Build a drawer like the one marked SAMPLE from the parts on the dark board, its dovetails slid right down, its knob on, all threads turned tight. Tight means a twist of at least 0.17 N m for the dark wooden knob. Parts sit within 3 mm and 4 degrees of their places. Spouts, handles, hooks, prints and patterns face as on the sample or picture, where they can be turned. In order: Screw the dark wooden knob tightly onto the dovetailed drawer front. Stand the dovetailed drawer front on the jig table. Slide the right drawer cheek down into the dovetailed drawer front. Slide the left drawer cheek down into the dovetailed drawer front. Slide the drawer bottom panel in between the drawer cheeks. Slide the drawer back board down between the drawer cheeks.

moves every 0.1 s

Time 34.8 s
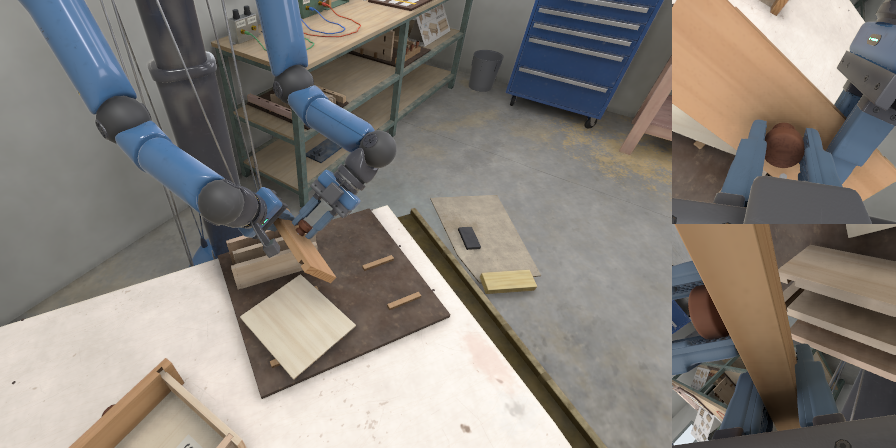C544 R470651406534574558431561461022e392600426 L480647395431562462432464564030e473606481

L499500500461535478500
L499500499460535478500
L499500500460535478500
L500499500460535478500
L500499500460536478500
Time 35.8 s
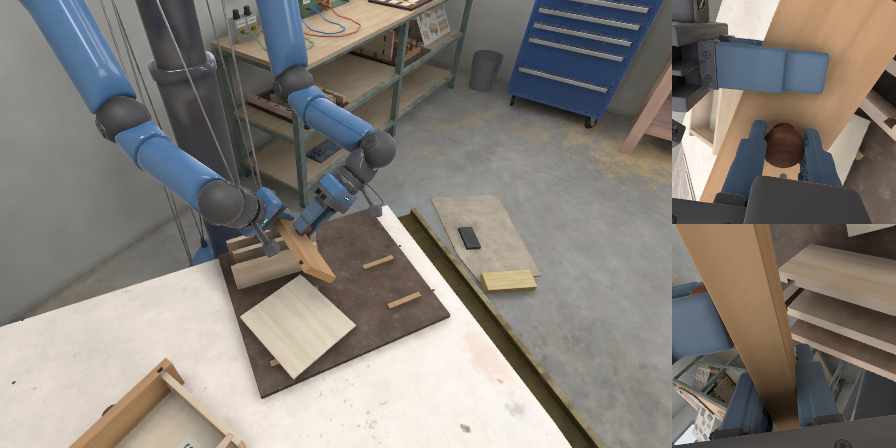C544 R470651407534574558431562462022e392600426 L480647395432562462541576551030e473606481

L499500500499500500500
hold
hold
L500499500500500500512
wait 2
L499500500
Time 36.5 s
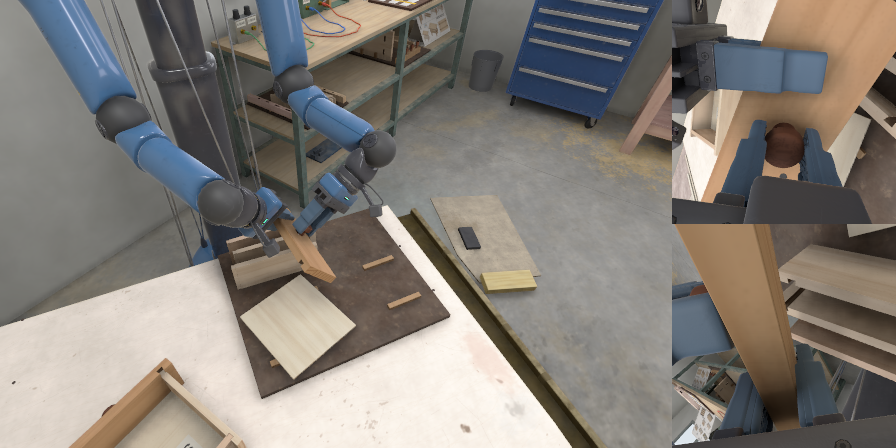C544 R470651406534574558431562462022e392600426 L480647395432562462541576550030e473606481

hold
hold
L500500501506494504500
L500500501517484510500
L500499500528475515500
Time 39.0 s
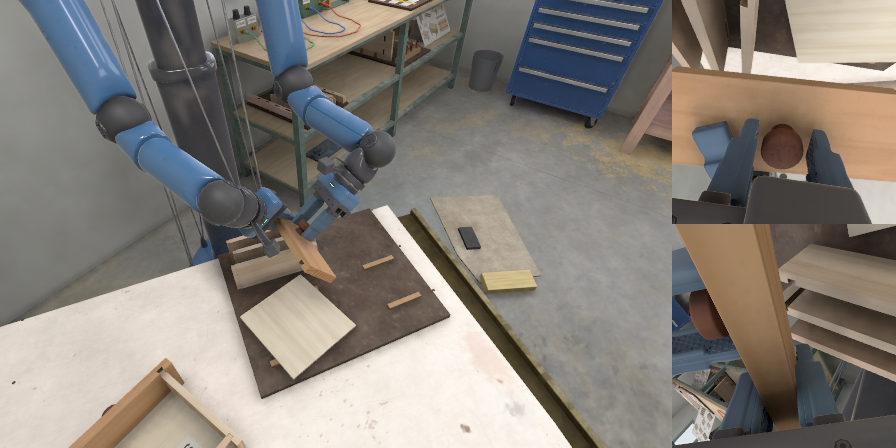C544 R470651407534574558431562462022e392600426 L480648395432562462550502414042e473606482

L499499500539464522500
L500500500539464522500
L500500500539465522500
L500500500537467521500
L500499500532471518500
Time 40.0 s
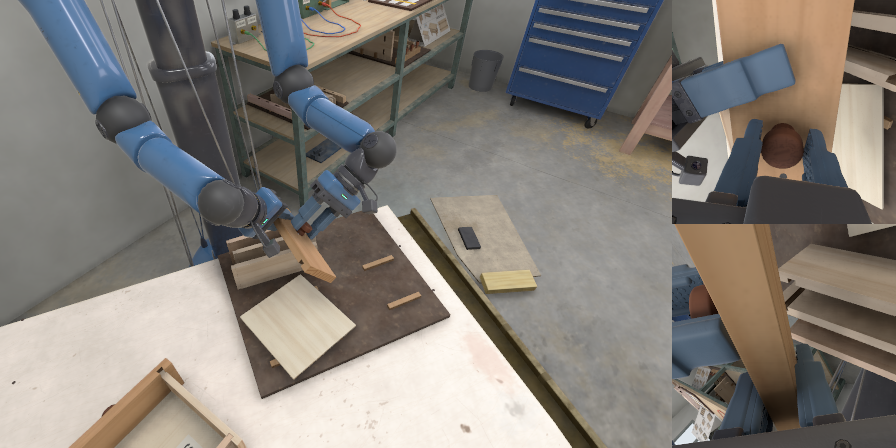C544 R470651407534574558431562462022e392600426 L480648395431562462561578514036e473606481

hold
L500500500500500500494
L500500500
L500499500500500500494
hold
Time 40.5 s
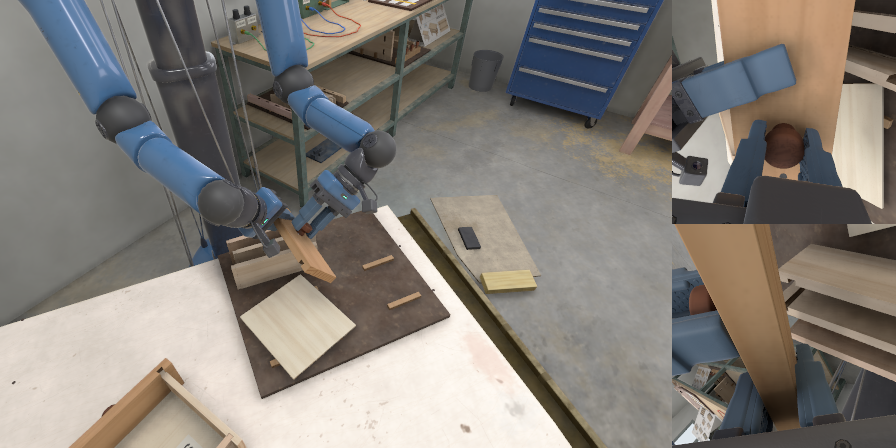C544 R470651407534574558431562462022e392600426 L480647395431562462562577515030e473606481

L500500500493506496500
L500500500482516490500
L500500500473524485500
L500499500466531481500
L500500500462534478500
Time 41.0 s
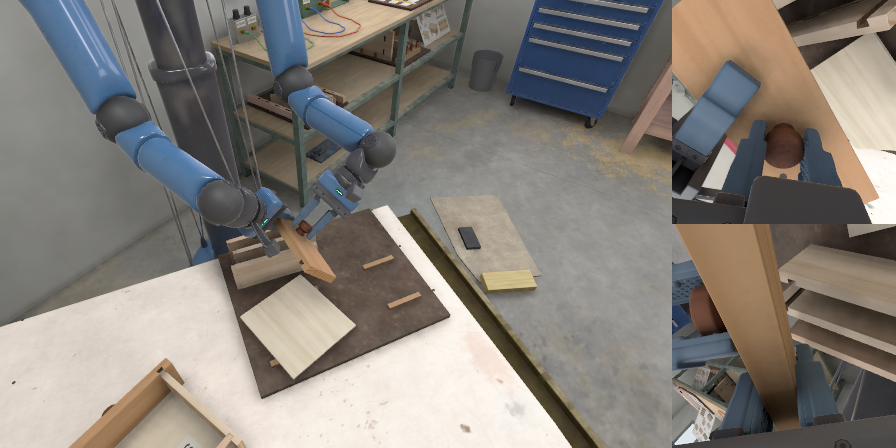C544 R471651406534574558431562462022e392600426 L480647395431562462572553455030e473606481

L500500500460535478500
L500500500460535478500
L500500500460535477500
L500500500461535477500
L500500500461535478500
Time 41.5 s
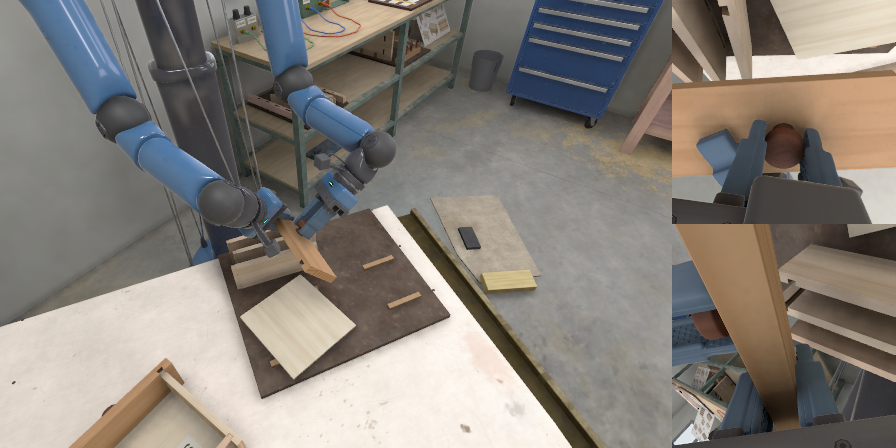C544 R471651407534574558431562462022e392600426 L480648395431562462526473407030e473606481

L500500500460535478500
L500500500460535478500
L500499500460535477500
L500499499460535477500
L500500499460535478500
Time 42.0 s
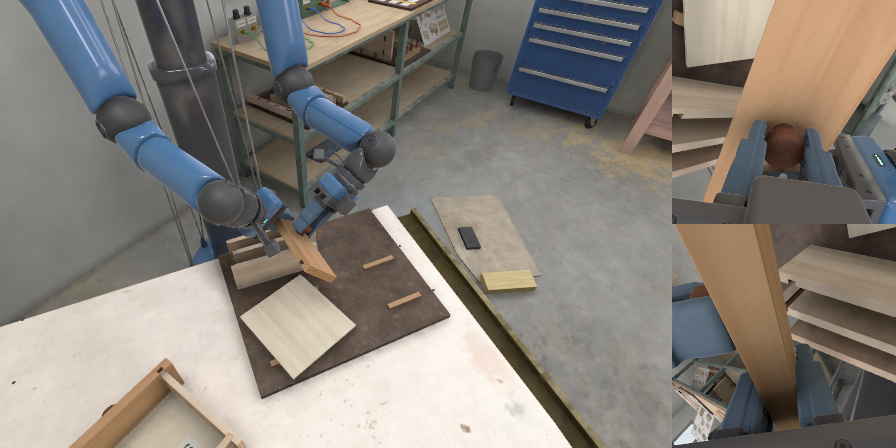C544 R470651406534574558431562461022e392600426 L480648395431562462452422460030e473606481

L500500500460535478500
L500500500460535478500
L500500500460535478500
L500500500460535478500
L500499500460535478500
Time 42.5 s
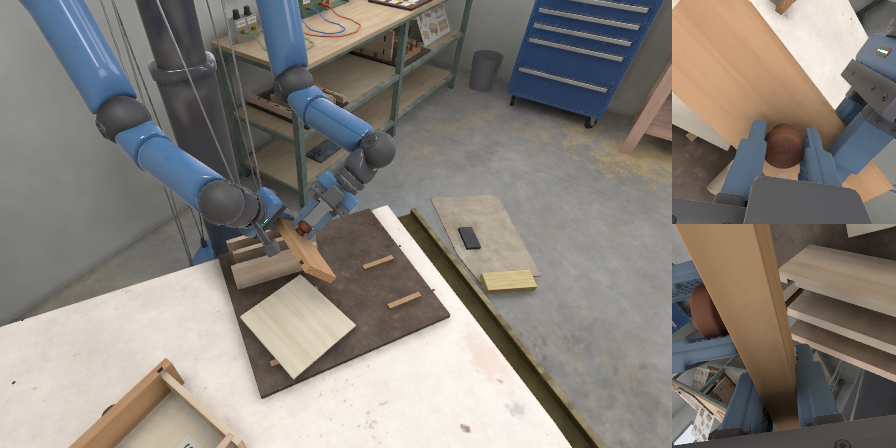C544 R470651406534574558431561461022e392600426 L480648395431562462430456556030e473606481

L499499499460535478500
L499500499461535478500
L500500500461535478500
L500500500460535478500
L500499500460535478500
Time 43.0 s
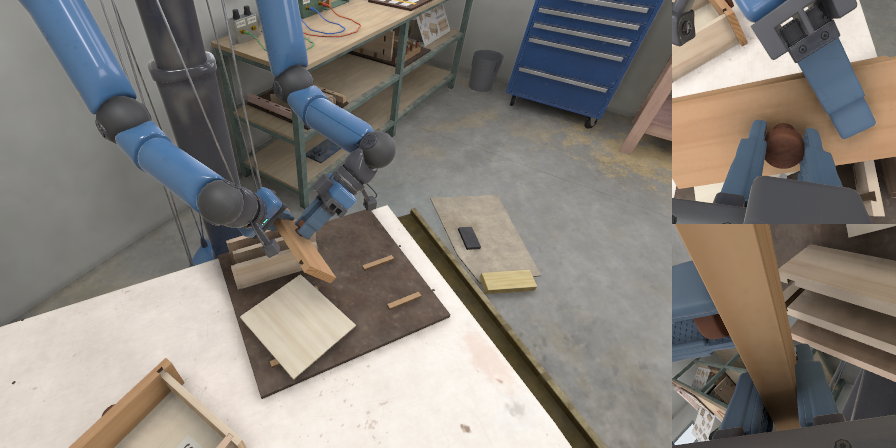C544 R470651406534574558431561462022e392600426 L480648395432562462483538591030e473606481

L499499500460535478500
L499500500463533480500
L499500500468529482500
L500500500477520487500
L500500500490509494500
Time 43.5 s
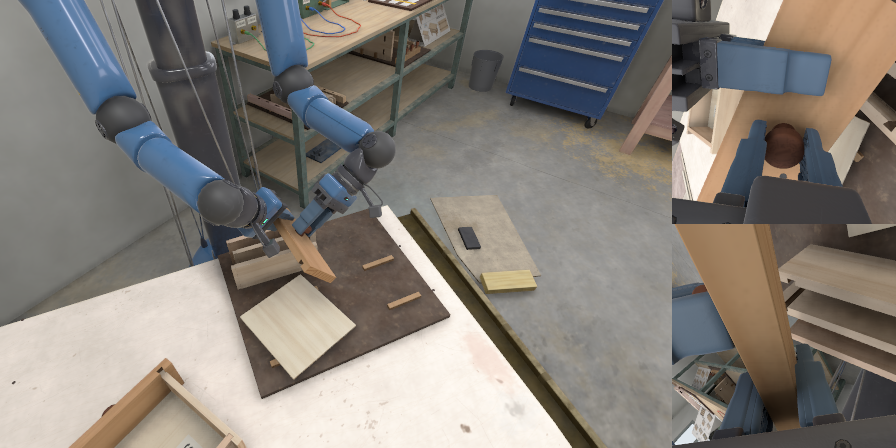C544 R470651407534574558431562462022e392600426 L480648395432562462540576551030e473606482

hold
hold
L499499500500500500512
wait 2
L500500500
hold
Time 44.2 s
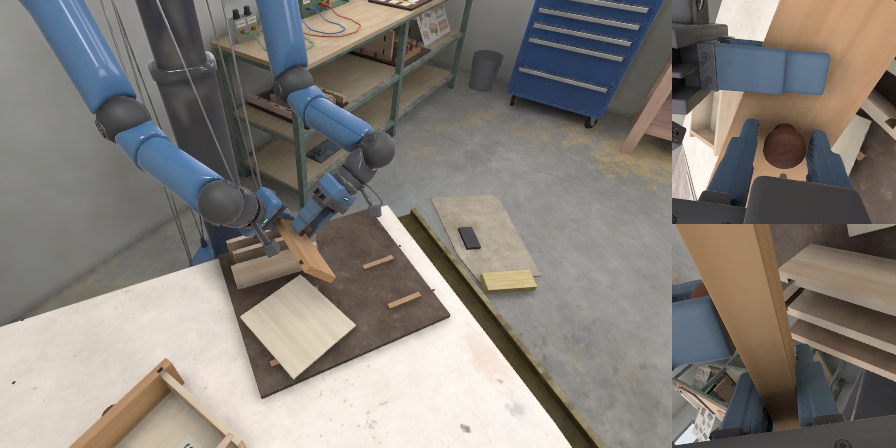C544 R470651407534574558431562462022e392600426 L480648395431562462541576551042e473606481

hold
L500500501502498501500
L500500501511489507500
L499499500522479513500
L499499500531472518500
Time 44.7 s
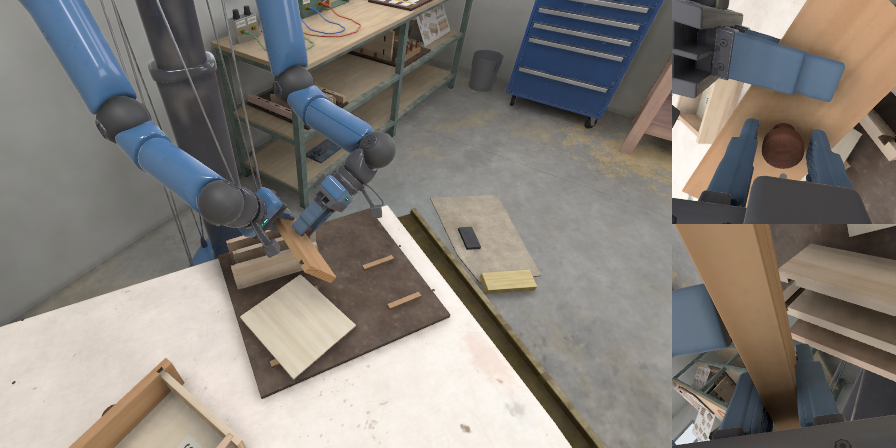C544 R470651407534574558431562462022e392600426 L480648395432562461523569569042e473606482

L500500500537467521500
L500500500539465522500
L500499500539465522500
L500499501539465522500
L500500501540465522500
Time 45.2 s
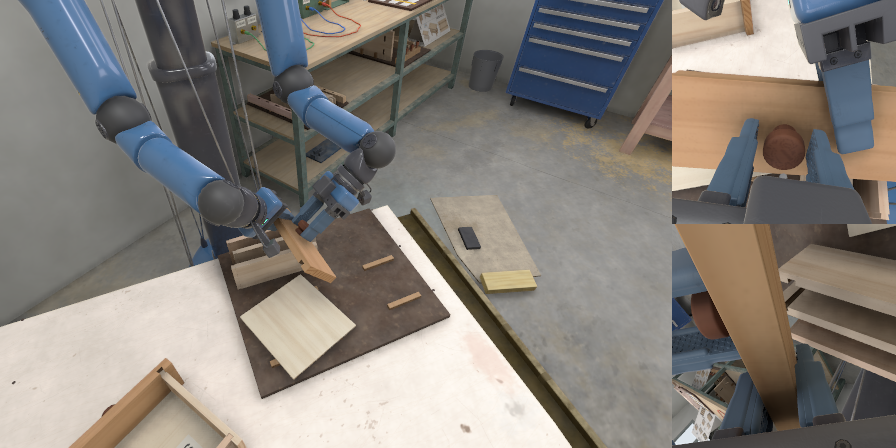C544 R470651407534574558431562462022e392600426 L480648395431562461451501587042e473606482

L499500500540465522500
L499499500539465522500
L500499500539464522500
L500500500539464522500
L500500500539465522500
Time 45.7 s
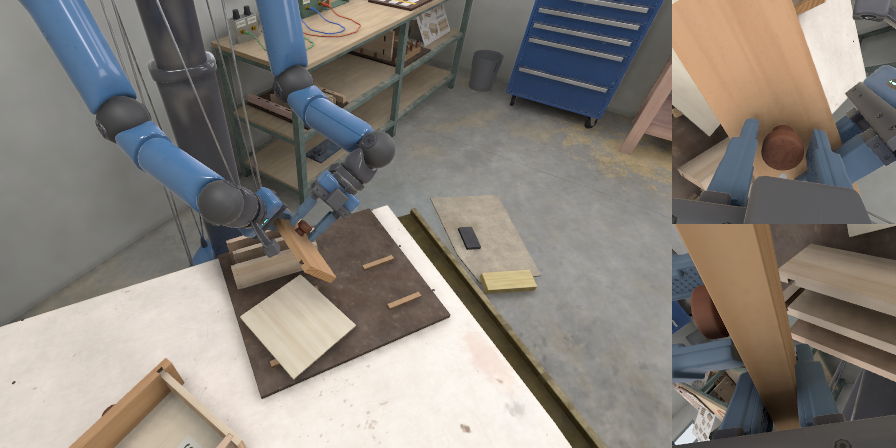C544 R470651407534574558431562462022e392600426 L480648394432562461429430513042e473606482

L500500501539465522500
L500500501539465522500
L500500500539464522500
L500499500539464522500
L499499500539465523500
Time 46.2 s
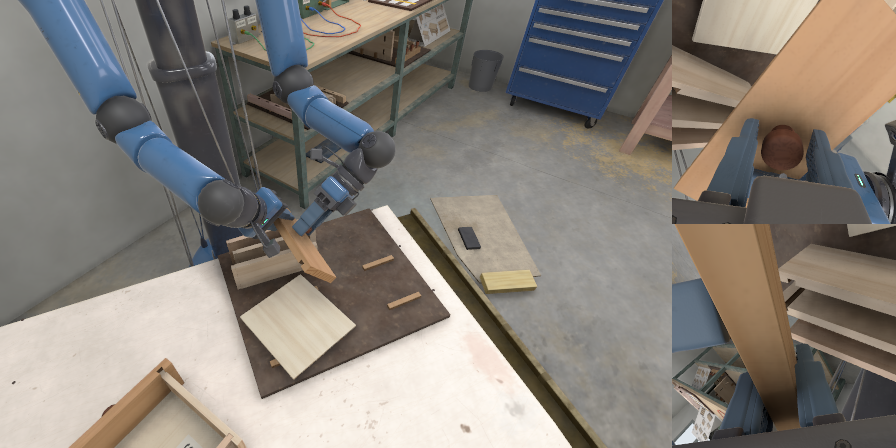C544 R470651407534574558431562462022e392600426 L480648395432562461484436425042e473606482

L499500500539465523500
L500500500540464522500
L500499501539465522500
L500499501539465522500
L500500500539464522500
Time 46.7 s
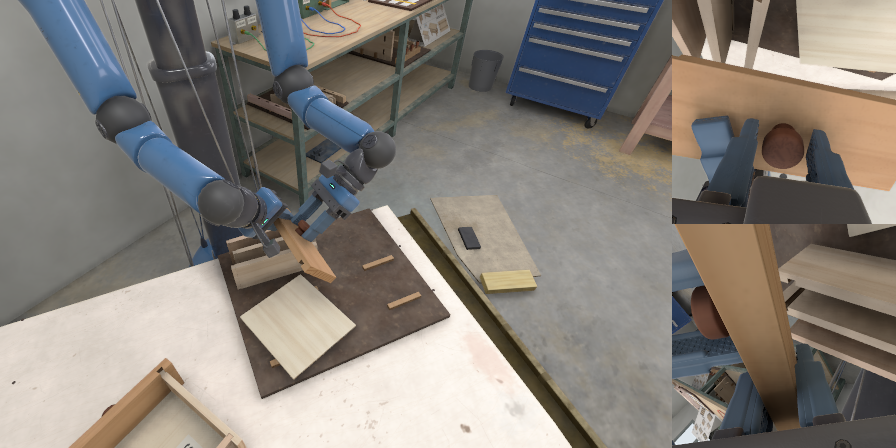C544 R470651407534574558431562462022e392600426 L480648395431562462555511418042e473606481

L500500500539464522500
L500499501539465522500
L500499500538466522500
L500500500534469519500
L499500500528475515494
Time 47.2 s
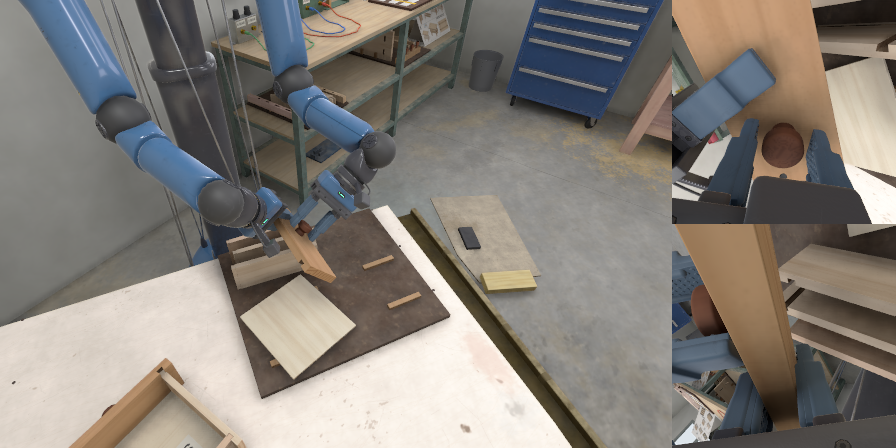C544 R470651407534574558431562462022e392600426 L480648395431562461568573495042e473606482

L499499500516485509500
L500499500506495503500
L500500501
L500500501500500500494
hold
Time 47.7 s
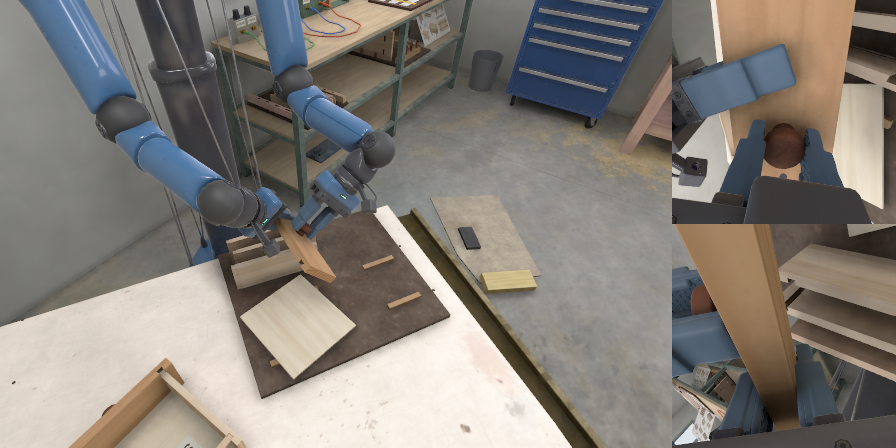C544 R470651407534574558431562462022e392600426 L480648395432562462562577515031e473606482

L500500500500500500494
hold
L500499500498502499494
L500499500488511493500
L500500500477521487500
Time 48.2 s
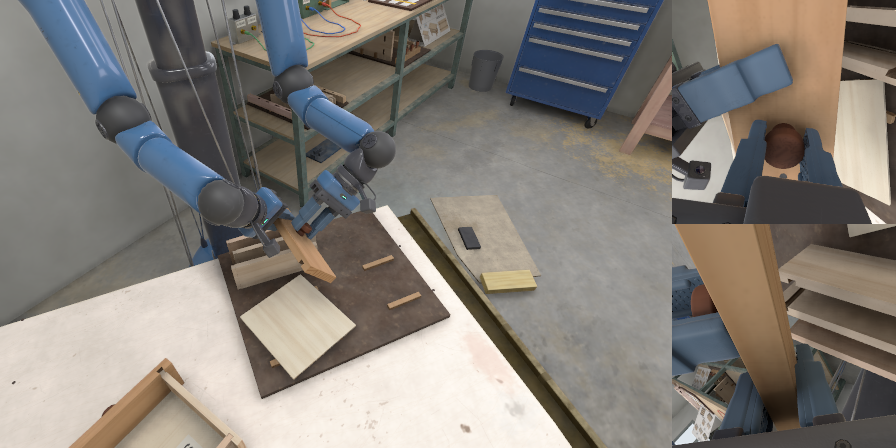C544 R471651407534574558431562462022e392600426 L480648395432562462566575504030e473606481

L499500501468528483500
L500499500463533479500
L500499500461535478500
L500500500461535478500
L500500500461535478500
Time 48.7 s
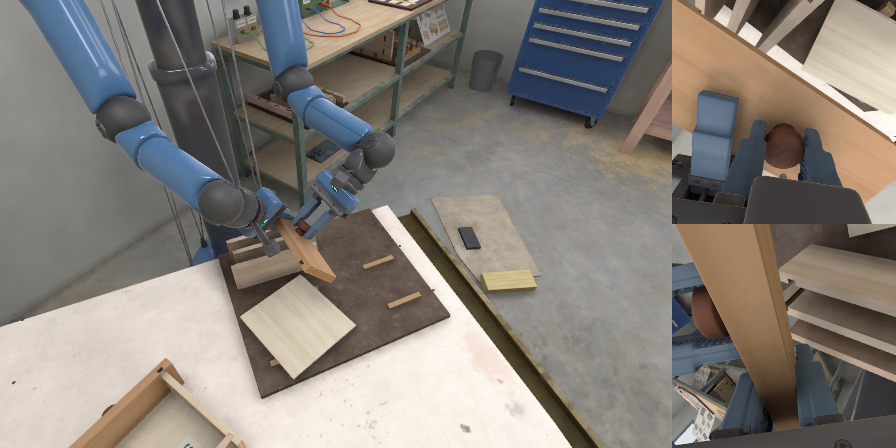C544 R470651407534574558431562462022e392600426 L480648395431562462562523425030e473606482

L500500500460535478500
L500500500460535477500
L500500500460535477500
L500500500461535477500
L500500500461535477500
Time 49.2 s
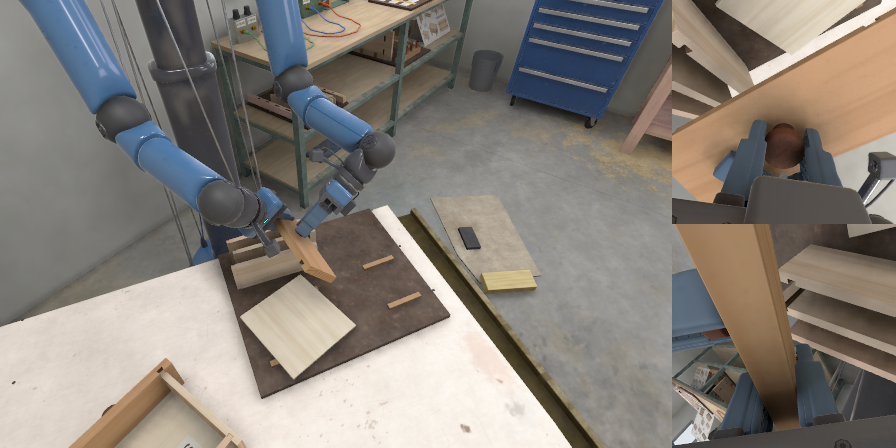C544 R470651407534574558431562461022e392600426 L480648395431562462495444418030e473606482

L500500499460535478500
L500500499460535478500
L500500500460535477500
L500499500460535477500
L500499500460535478500
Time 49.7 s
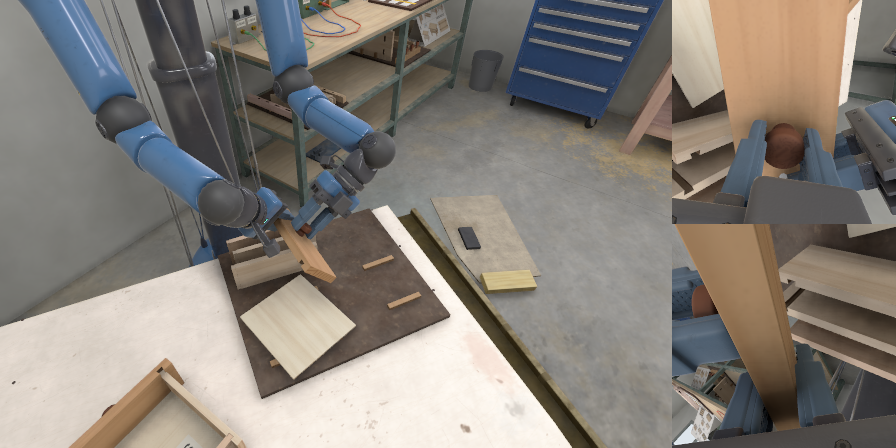C544 R470651406534574558431562461022e392600426 L480648395431562462433426500030e473606481

L500500499460535478500
L500500499461535478500
L500499499460535478500
L500499500460535478500
L500499500460535478500
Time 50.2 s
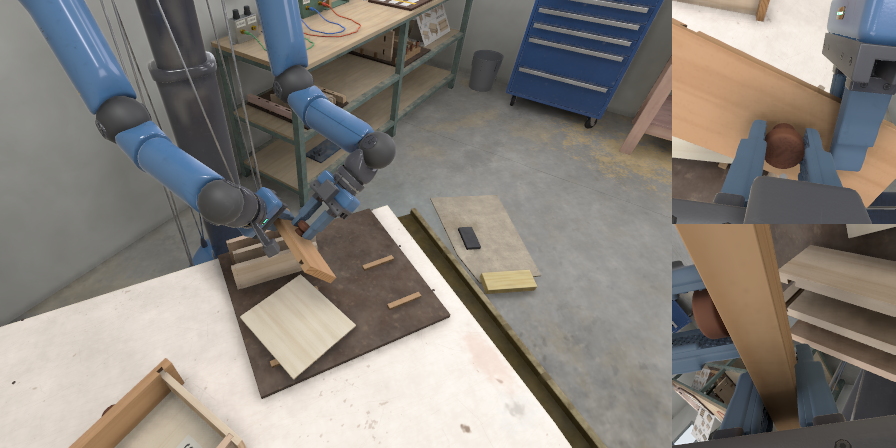C544 R470651406534574558431561461022e392600426 L480648395431562462444488582030e473606481

L499500500460535478500
L499500500460535478500
L499500500461535478500
L500499500461534479500
L500499500465531481500
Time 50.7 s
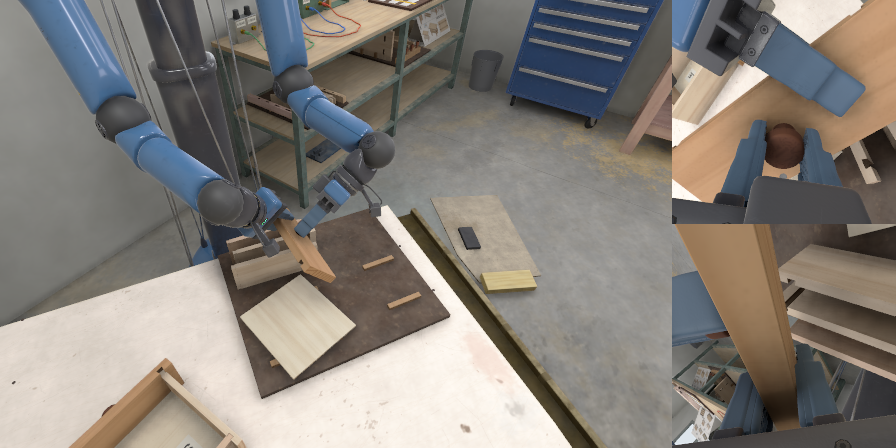C544 R470651407534574558431562462022e392600427 L480648395432562462515563576030e473606482

L500500500472525485500
L499500500484515491500
L499499500494505497500
hold
hold
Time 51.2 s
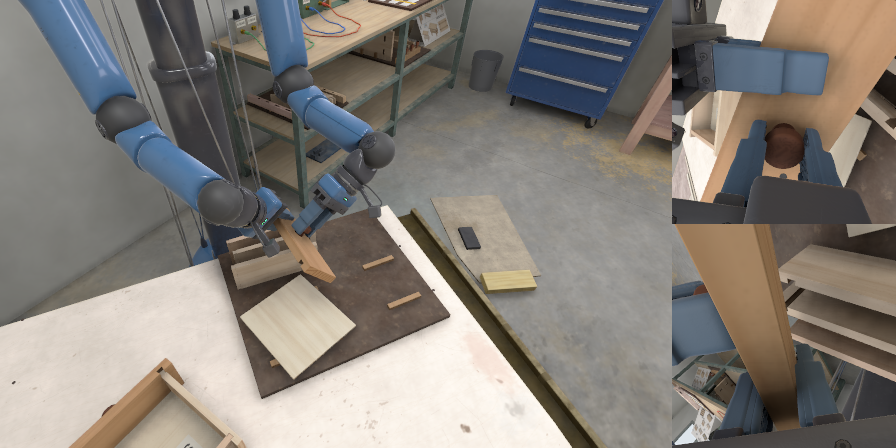C544 R470651406534574558431562462022e392600427 L480648394432562462541576550030e473606481

L500500500500500500512
hold
hold
hold
L500499501502498501500
L500499501512489507500
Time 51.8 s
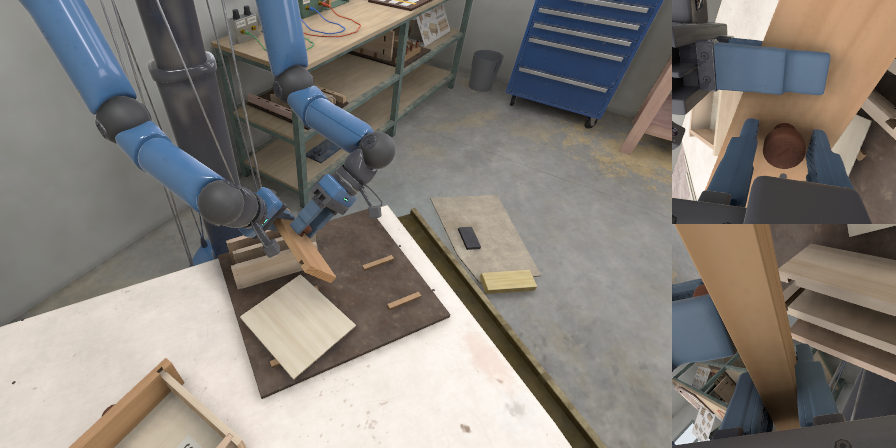C544 R470651407534574558431562462022e392600426 L480648394432562462540576552042e473606481

L499500501523479513500
L499500500531472518500
L500500500536467521500
L500500500539465522500
L500499500539465522500
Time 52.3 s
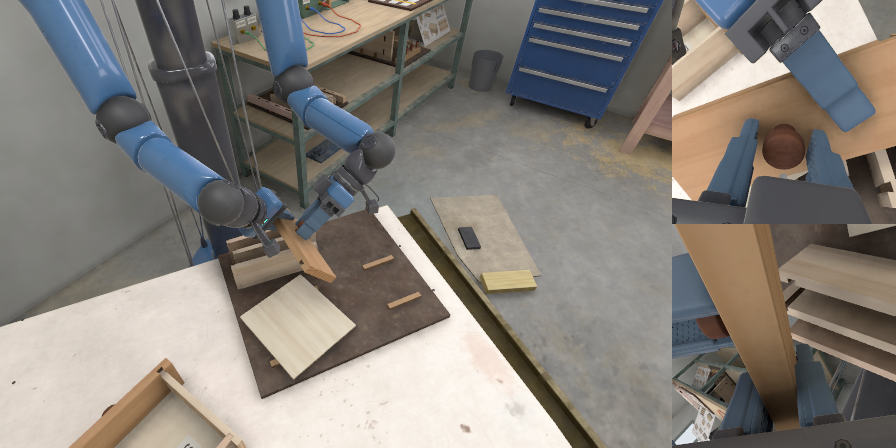C544 R470651407534574558431562462022e392600426 L480648395431562462479534592042e473606482

L500499500539465522500
L500499501539465522500
L500500501540464522500
L500500500540464522500
L499500500539465522500
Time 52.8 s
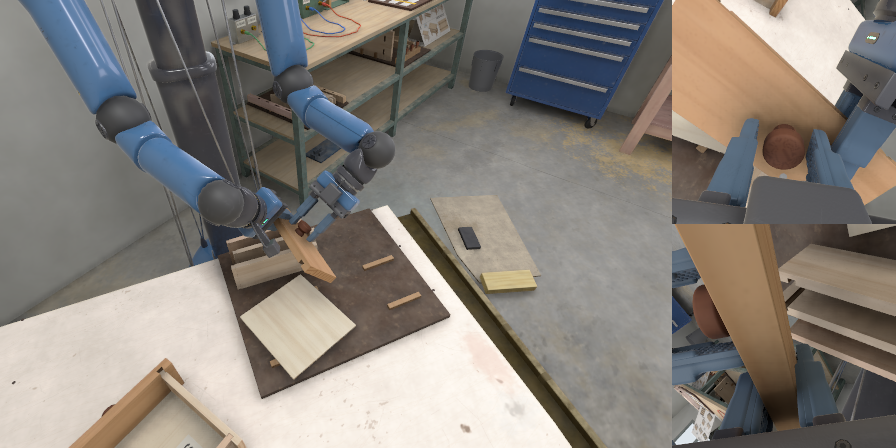C544 R470651407534574558431562462022e392600426 L480648395432562461428452551042e473606482

L499500500539465522500
L500500500539465522500
L500499500539464522500
L500499501539464522500
L500500501539465523500
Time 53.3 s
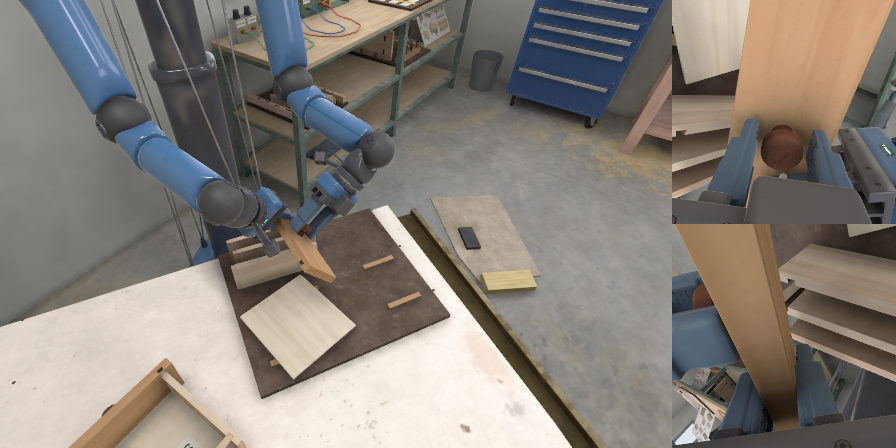C544 R470651407534574558431562462022e392600426 L480648394432562461455423455042e473606482

L500500500539465523500
L500499500540465522500
L499499500539465522500
L499499500539464522500
L500500501539464522500
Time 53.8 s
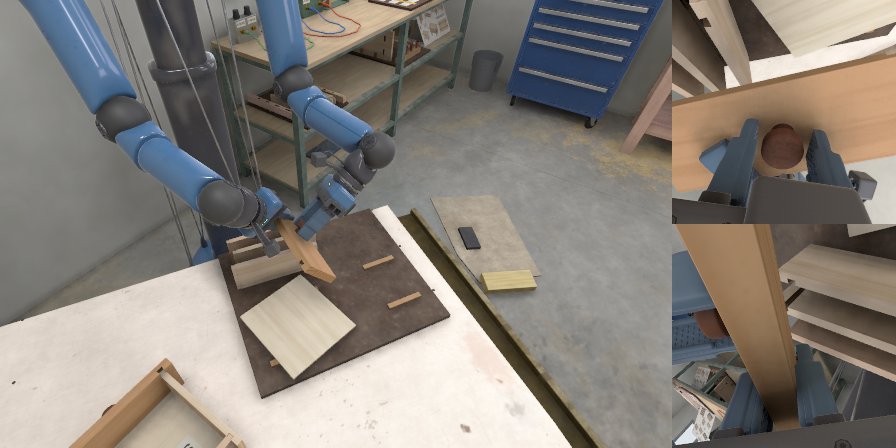C544 R470651407534574558431562462022e392600426 L479648394431562462530477408042e473606482

L500500501539464522500
L500500500539465522500
L500499500539465522500
L500499500540464522500
L500500500539465522500
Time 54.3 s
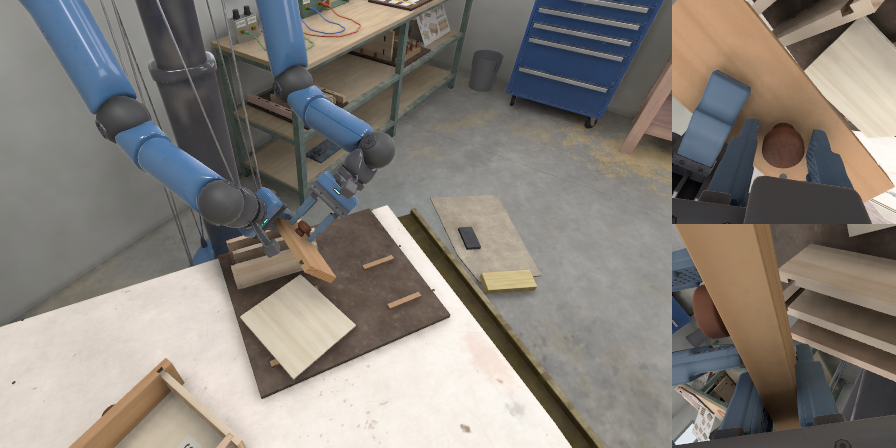C544 R470651407534574558431562462022e392600426 L480648395432562462573556460042e473606482

L499500500534469519500
L500500501528475516494
L500499501516485509500
L500499500
hold
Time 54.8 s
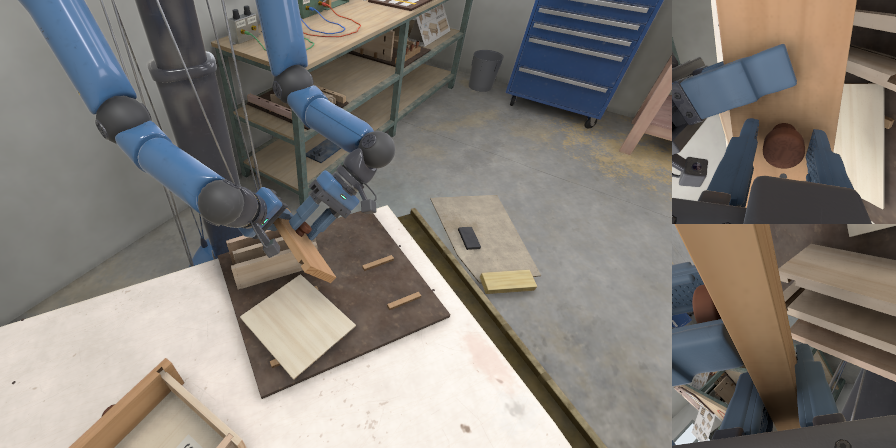C544 R470651407534574558431562462022e392600426 L480648395432562461562577515042e473606482

hold
hold
L500500500500500500494
hold
L500500500500500500494
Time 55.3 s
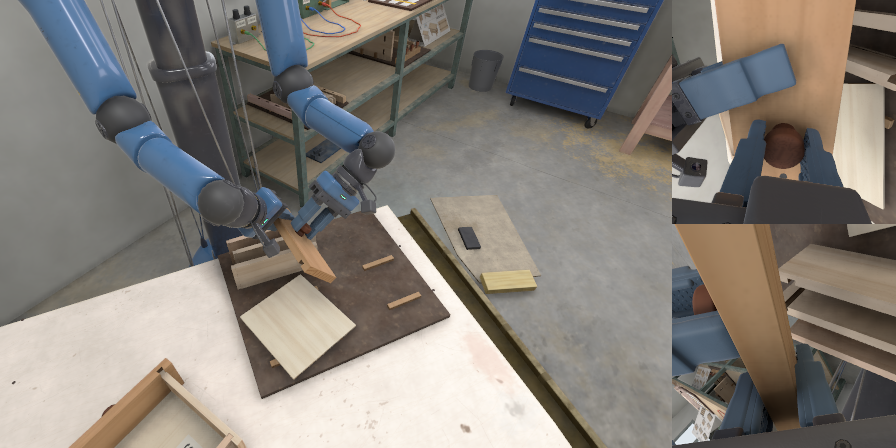C544 R470651407534574558431562462022e392600426 L480648394432562462562577515031e473606482

hold
L500499500498502499494
L500499501488511494500
L499500501477521487500
L499500500469528482500
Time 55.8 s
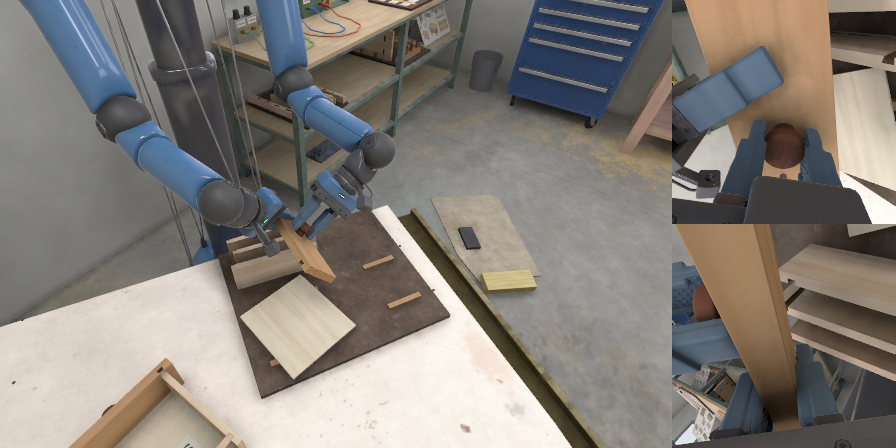C544 R470651407534574558431562462022e392600426 L480648395432562462570571490030e473606482

L500500500464533479500
L500500500461535478500
L500500500461535478500
L500500500461535478500
L500500500460536477500
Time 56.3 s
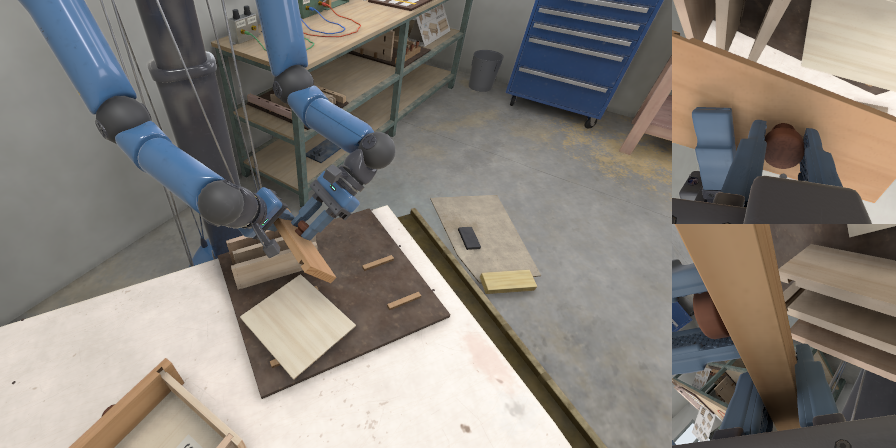C544 R470651407534574558431562462022e392600426 L479648395431562462553506415030e473606481

L500500500460535477500
L500500500461535477500
L500500500461535477500
L500500500460535477500
L500500499460535477500
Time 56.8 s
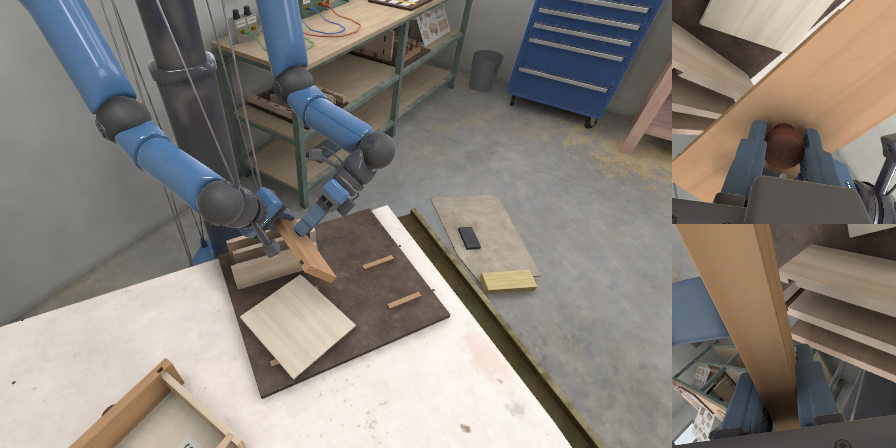C544 R470651406534574558432562461022e392600426 L479648395431562462479433429030e473606481

L500500499460535478500
L500500499460535478500
L500500500460534477500
L500499500460534477500
L500499499460535478500
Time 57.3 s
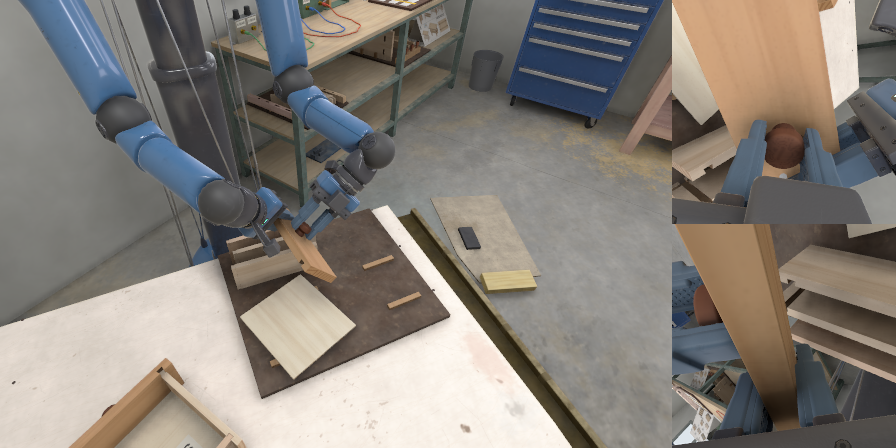C544 R470651406534574558431562461022e392600426 L479648395431562462429433519030e473606481

L499500499460535478500
L500500499460535478500
L500500500460535478500
L499499500460535478500
L499499500459536478500
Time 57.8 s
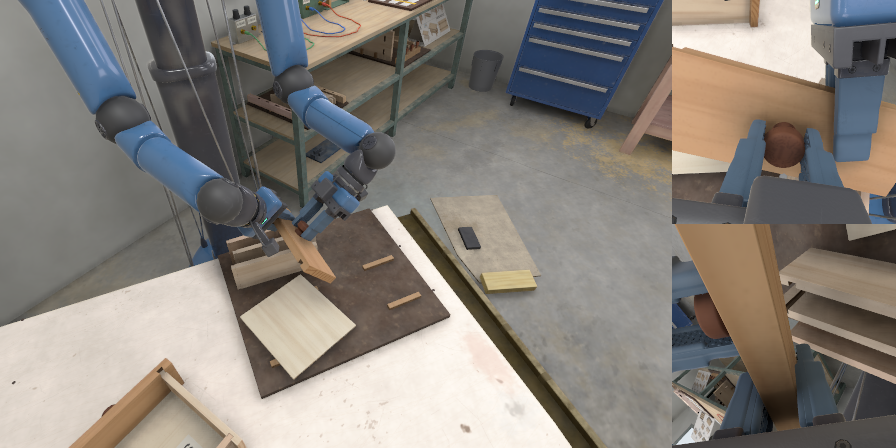C544 R471651406536575556431562461022e391600427 L480648394431562462454503589031e473606481

L499500500459537477500
L498500501459537476500
L498499501459536477500
L498500501463533480504
L499500501470527483500
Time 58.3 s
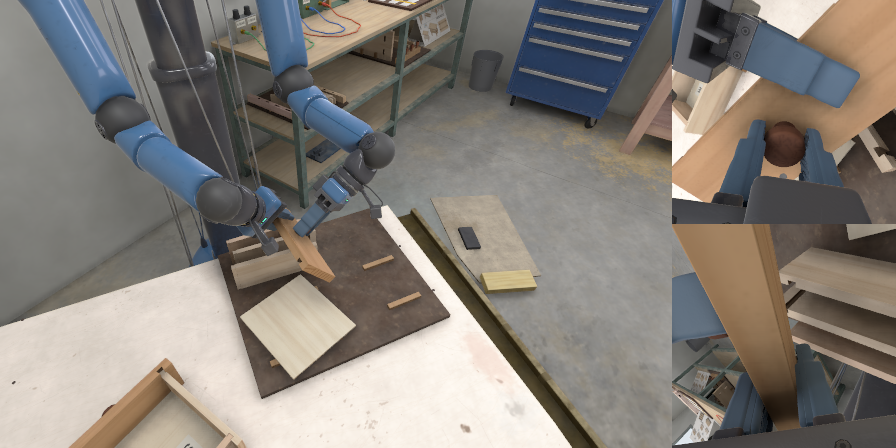C544 R470651407536575556432562461022e391600428 L480648394432562461525569568032e473606481

L499500502481517489500
hold
hold
L499500501499502499504
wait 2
L499500502498502499513
hold
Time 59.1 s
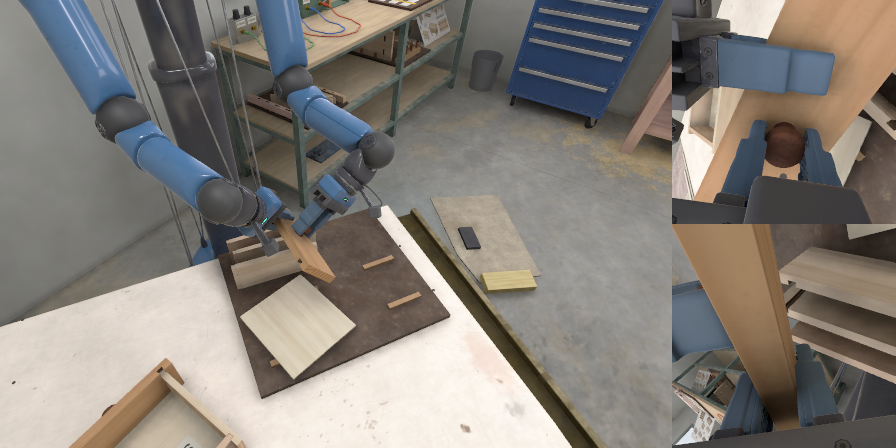C544 R471651407535575556431562461022e391600427 L480648394432562461539576552030e473606482

hold
L499500501499502500500
hold
L500500500
L500499501
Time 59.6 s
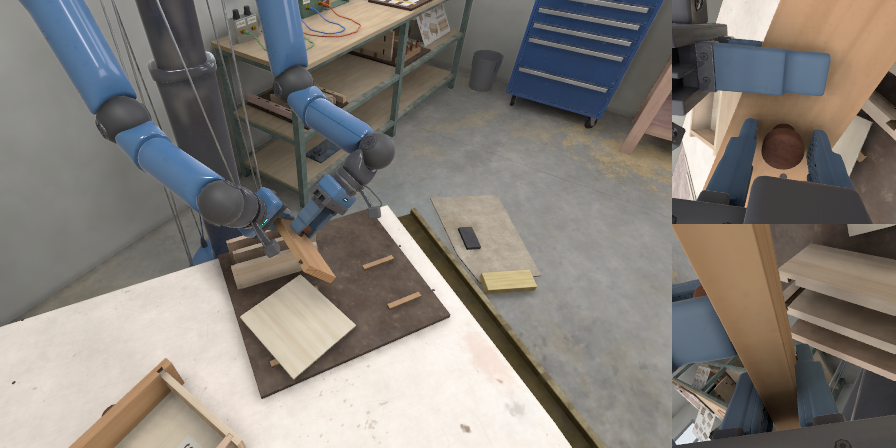C544 R470651407534574558431562462022e392600426 L479648394431562462540576551043e473606481

L503497502
L507493504
L512488508500499500500
R499498499500501500500 L517486510502498501500
R496494496501503501500 L518489509506493503500
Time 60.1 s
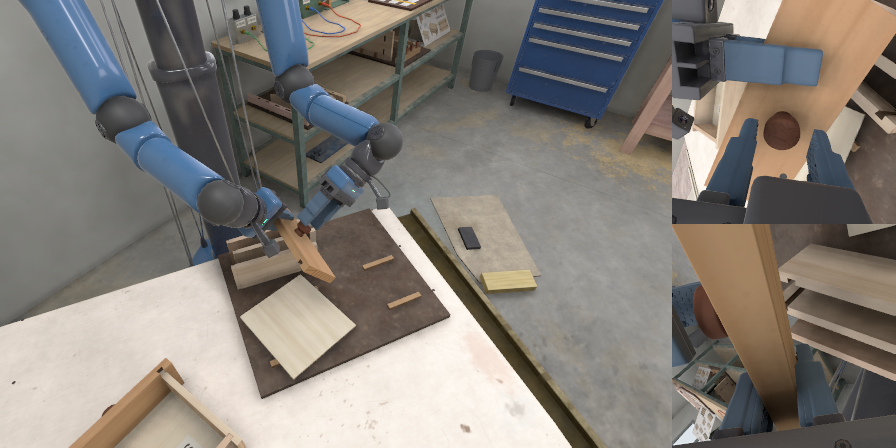C544 R470651406534574558431562462022e392600426 L485644397432562461539576552043e474606482

R492488492501507502500 L516494508510488505500
R483480484502513504500 L514499506514483507500
R475474477504519505500 L512503505517479508500
R472474473506522506500 L511504505518478509500
R470477472506523507500 L512505505517477510500
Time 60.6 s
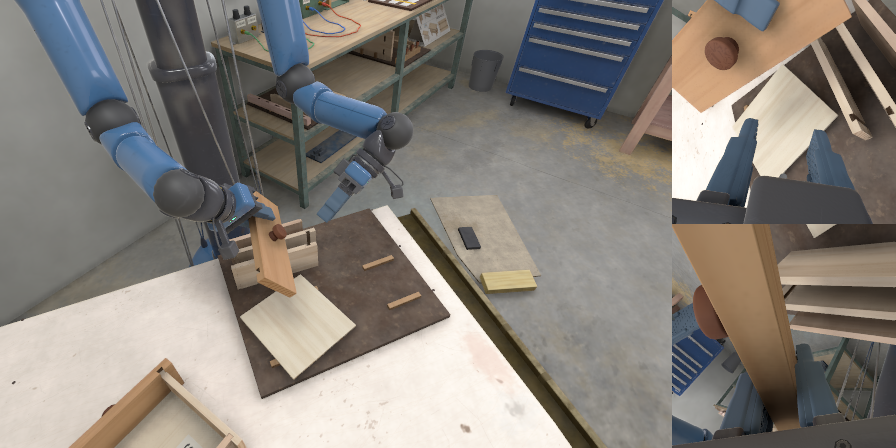C544 R460640396544574551419557488022e384602428 L493643401437564456507561579043e474606484

R470481471506524507500 L512505504517477510500
R470486470506524507500 L513505504516477510500
R470489470505524507500 L513505505516477511500
R469492470505524507500 L512505505516477511500
R469496470505524507500 L512505505515477511500
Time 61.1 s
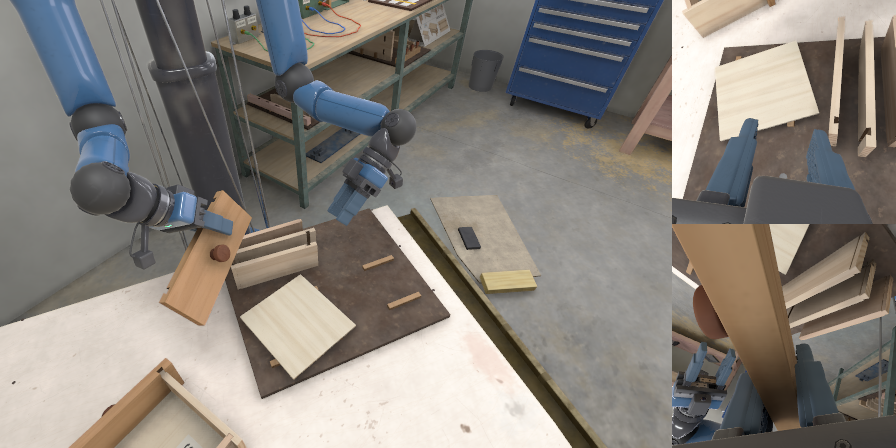C544 R443633380555575536417545533022e376604428 L500646403445567450460531586043e473607486

R469500470506524507500 L512505505515476511500
R469504470506524507500 L512505505515476512500
R468508470505523508500 L512504504514476512500
R468512470505523508500 L512505505513476512500
R468515470505524507500 L513505505513476513500
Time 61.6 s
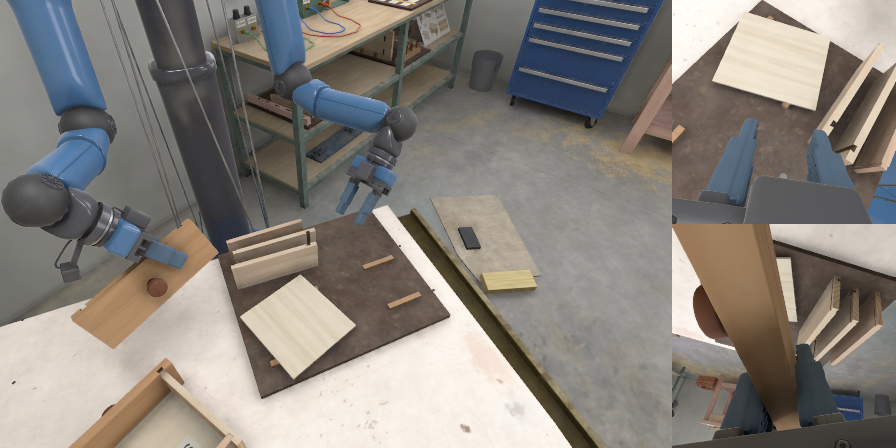C544 R426636363557580520436528572022e371604427 L506649406453569445421496562043e472607488

R468519470505524507500 L513505505513476513500
R468522470505524508500 L512505505512476513500
R468526470505524508500 L512505505512476513500
R467529470505524508500 L513504505511476513500
R467532470505524508500 L513504505511475513500
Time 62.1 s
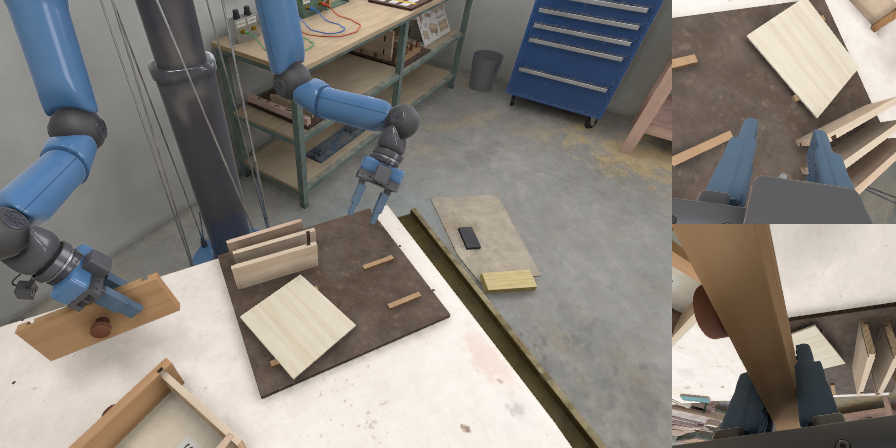C544 R408649346551586504473512595022e367603424 L514652408462572442408464516043e471607489

R468534471505523508500 L513505505511475514500
R469536473505522507500 L512505505510475514500
R471537475504521507500 L513505505509475514500
R474536478503519507500 L513505506509475514500
R478533481503516506500 L513505506508475514500
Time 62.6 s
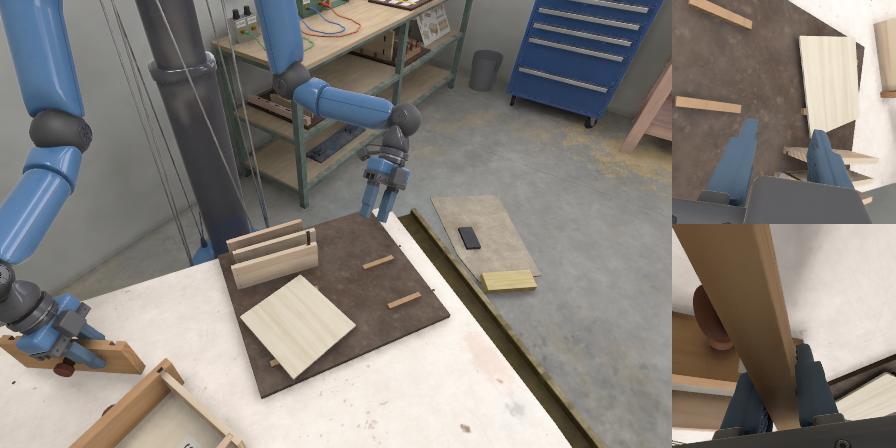C544 R391669332540592493513502599022e365600415 L521655411471574439426443466043e471607490

R485525487503511504500 L512505505508475514500
R491515492501506503500 L512505505508475514500
R496506496500503502500 L513504505507475514500
L511504506506477513500
L508503504504483509500
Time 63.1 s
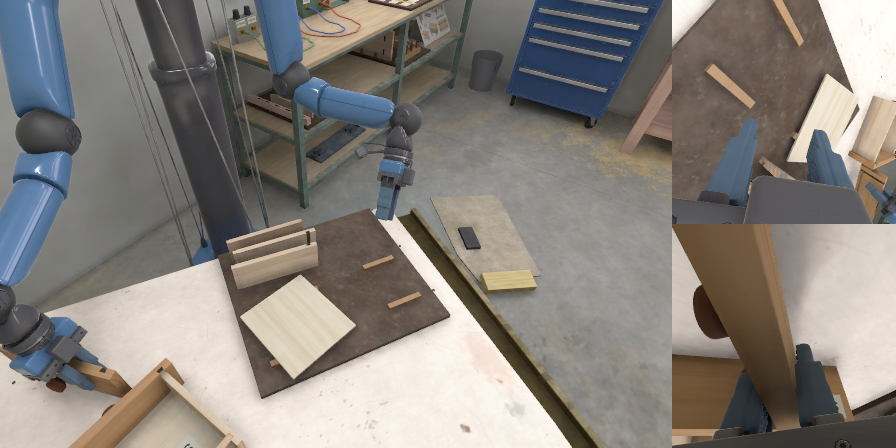C544 R387677328535593491525500597022e365597409 L527658414480576438467435431043e471607491

R500499501 L505502503502489506500
L503501502501494503500
hold
L500499500
hold
